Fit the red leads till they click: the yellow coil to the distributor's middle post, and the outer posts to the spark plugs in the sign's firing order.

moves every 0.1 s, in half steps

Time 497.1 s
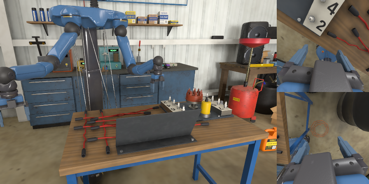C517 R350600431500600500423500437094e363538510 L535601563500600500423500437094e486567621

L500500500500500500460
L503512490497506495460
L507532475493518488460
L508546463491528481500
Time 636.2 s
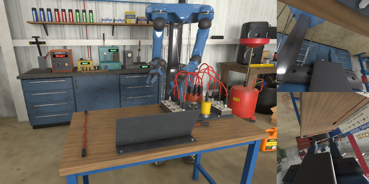C517 R519585568451556433571481432040e543558686 L568616600475582551410499457040e626550633

B512477496
B515471495
B518466494
B520461493
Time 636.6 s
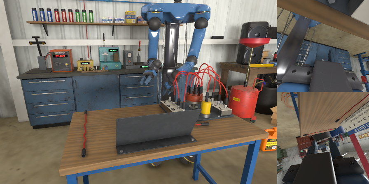C517 R505585561450556434570481431040e531558680 L554617593476582552409499458040e614550625

B522457492
B524453492
B526449491
B528446490
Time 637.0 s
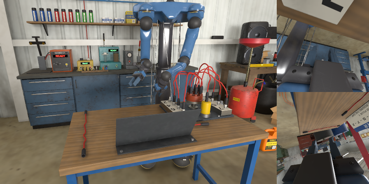C517 R483585551449556435568481430040e511558669 L532617582477582552408499460040e593550613

B530443490
B531440490
B532438489
B532438489
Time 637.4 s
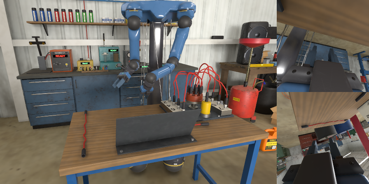C517 R453586539447556437566481427040e486558656 L504617568479582553407500463040e565550597

B533437489
B533436489
B533436488
B532437489
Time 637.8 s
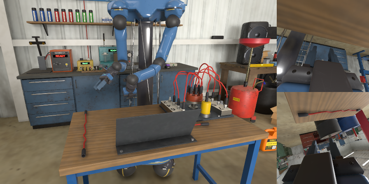C517 R421586528444556439563481425040e458558643 L473617554481582554406500466040e535550582

B531439489
B531440490
B530443490
L502498501 B528446490
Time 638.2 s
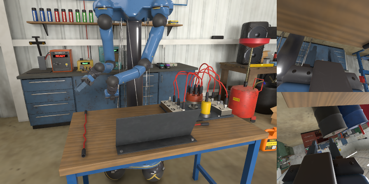C517 R391586517443556440561481423040e432558632 L443617543482582554405500469040e507550568

B526450491
B524454492
B522458493
B519462493
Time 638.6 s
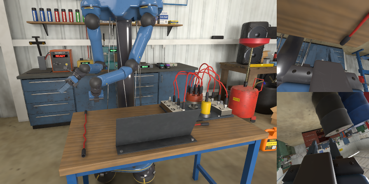C517 R367586510441556442559481422040e411558624 L420617534484582555404500472040e484550558

B517467494
B514472495
B512478496
B508484497
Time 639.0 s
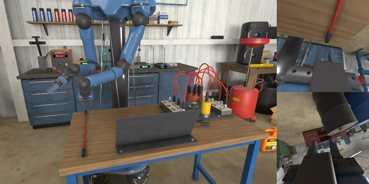C517 R352586506440556443558481421040e398558619 L405617529485582555404500473040e470550552

B506490498
hold
hold
hold
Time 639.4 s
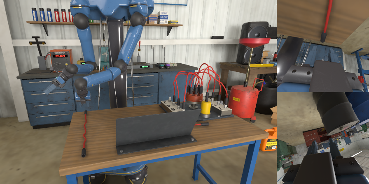C517 R349586505440556443557481420040e395558618 L402617528485582555403500474040e467550551

hold
hold
hold
hold
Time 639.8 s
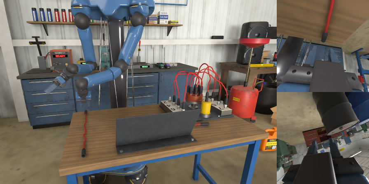C517 R349586506440556443557481420040e395558618 L403617528485582555404500474040e467550551

hold
hold
hold
L501514502500500500491
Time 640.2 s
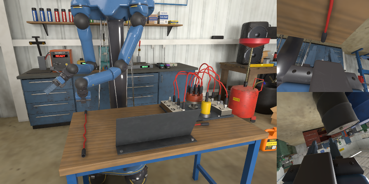C517 R349586506440556443557481420040e395558618 L403617528485582555403500474040e467550551

L501530502
L501538502
L502540501500498500500
L502538501
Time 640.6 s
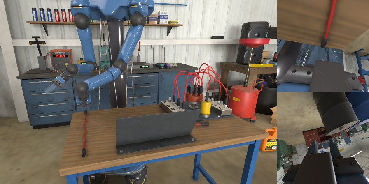C517 R349586506440556443557481420040e395558618 L403624529485582555404500473031e466549549

L502534501
L500526500
L500518500
L500510500
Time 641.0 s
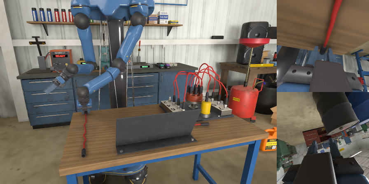C517 R349586506440556443557481420040e395558618 L403630529484582555404500473031e463547547

hold
hold
L500500500500500500469
hold
hold
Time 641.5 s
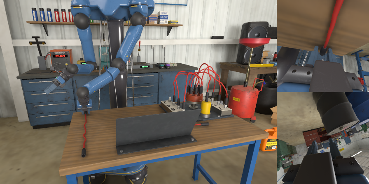C517 R349586506440556443557481420040e395558618 L403631529485582555404500473030e463547547

hold
hold
hold
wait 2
L499484502
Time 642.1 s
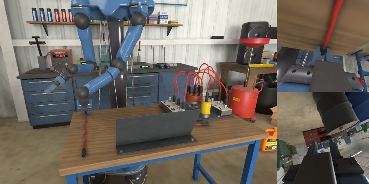C517 R349586506440556443557481420040e395558618 L403631529484582555404500473018e463547547

L500470506
L508468523497502503500
R502500501 L516472540496504507500
R505502497500498500500 L530482558495508509500
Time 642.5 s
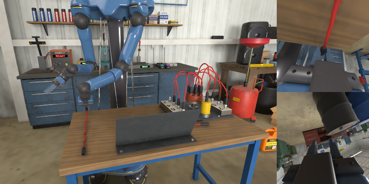C517 R349586505440556443557481420040e395558618 L405624533483583554403497474018e470553555

R509506490502496501500 L539492571494510509500
R520516472504492501500 L544498568494512509500
R533526455504486501500 L541500557495512509500
R543536439506480500500 L536500543498510508500
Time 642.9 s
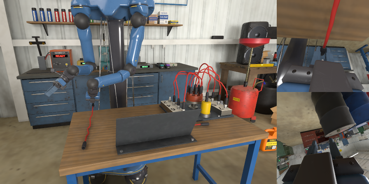C517 R354589500443557440563483424040e393559614 L414623547482584551402489483018e484559569

R554540432508478500500 L532500534498508506500
R561540429508476500500 L528500528499506504500
R564538430508476502500 L526500526499506504500
R569536436506476502500 L526500526499506504500
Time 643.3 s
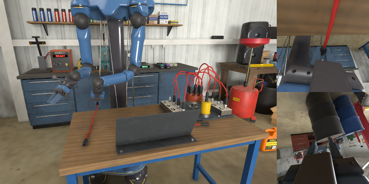C517 R366598484453560435575488435040e391561602 L420623554481584550402485488018e491561575

R573534439506476500500 L527500524497506503500
R576532442508476500500 L525500523497506503500
R578530442508476500500 L525500521499506504500
R581530447508476502500 L526500519499506504500
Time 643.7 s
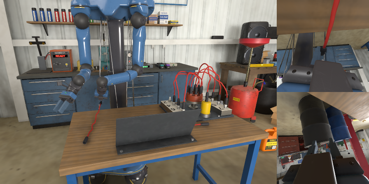C517 R383605471465564431585492449040e392562590 L426623559481585550402482493018e497562580

R584528450506476502500 L528500520499506504500
R587524455506476502500 L529500522499506504500
R588522460508476502500 L530500520499506504500
R591520462508476502500 L532500521499506504500
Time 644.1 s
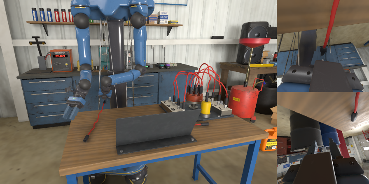C517 R402611461476566429593496464040e395561579 L432623563481585550402479498018e503561586

R592518465506476502500 L534500522499508504500
R593518471506476502500 L535500522497508503500
R591516477506478502500 L539500523497508503500
R579510482506480502500 L539500523499508504500
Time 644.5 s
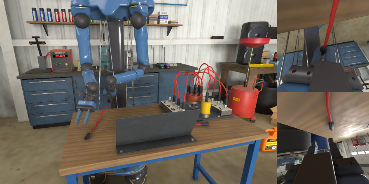C517 R422615454487569429598499481040e401558569 L440623568481585549403476504018e510560592

R563508488504484501500 L534500520499508504500
R535504495 L520500512
R511500499
hold
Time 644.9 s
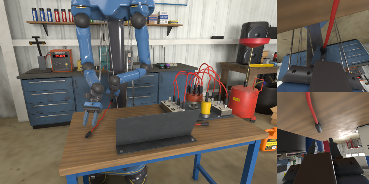C517 R431616453491570429599500488040e404557565 L445624571481585550404474507018e513560595

R498500499
hold
hold
L502500501499500502500
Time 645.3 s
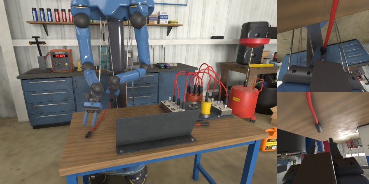C517 R431616453491570430599500488040e404557565 L444624571481585550404475507018e513560595

hold
hold
L500498500
hold
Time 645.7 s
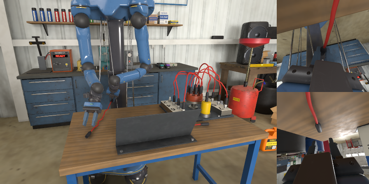C517 R431616453491570430599500488040e404557565 L445624571481585550404474507018e513559596

hold
R498514501500500500491
R495528505500502500500
R492538506502504499500
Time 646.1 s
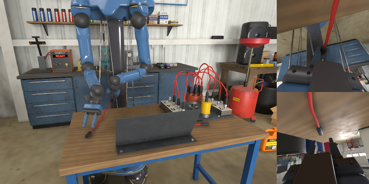C517 R430621453491571430599500487040e404557565 L445623571481585550404474507018e513559596

R495540505502504499500 L500500500
R495538503500504500500
R498534501
R499526502
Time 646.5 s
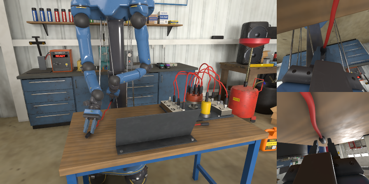C517 R429629454489571430599500485031e405555562 L445624571481585550404474507018e513559596

R499518502
hold
R500502500
R500502500500500500469
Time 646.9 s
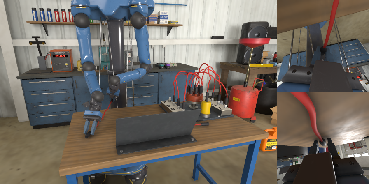C517 R429630454489571430599500485031e406555561 L445624571481585550404474507018e513559596

hold
hold
hold
hold
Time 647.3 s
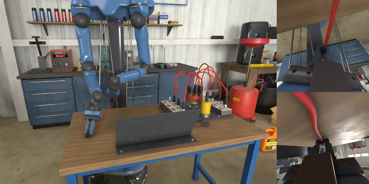C517 R429630454489571430599500485018e406555561 L445624571481585550404474507018e513559596

hold
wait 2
R502480501 L501478498
R501458502501502498500 L500456494498502501500
R498444506500508492500 L501446490495504503500
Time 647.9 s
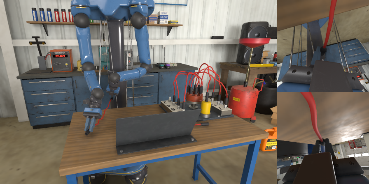C517 R429624454489571430599498483018e405556563 L445617570481585549404473509018e514559596

R495440511500514485500 L504446485492508506500
R488444515500524477500 L511452476484514512500
R478452519502534469500 L517462467479520515500
R471458521501538465500 L525474461477522515500
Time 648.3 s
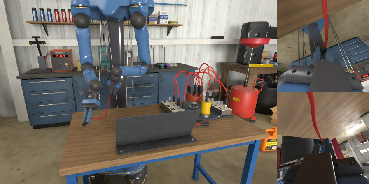C517 R426613458490574433591480464018e401558569 L448608564478589540409466523018e515559599

R467466524502538463500 L531482455474522514500
R463470529502540461500 L534486451472524511500
R459472530502540463500 L538488452473526509500
R458474534502540463500 L540486451471526507500
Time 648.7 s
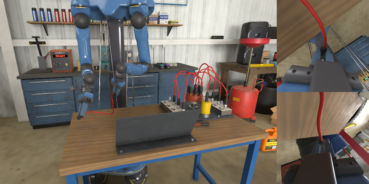C517 R417606464492577437567457439018e397560576 L456605553476593526418466546018e514558604

R458474534500540463500 L545484450472526505500
R456476534500538463500 L547482449472526503500
R455476536502538461500 L548480447471526500500
R457476536502540461500 L546478444471526500500
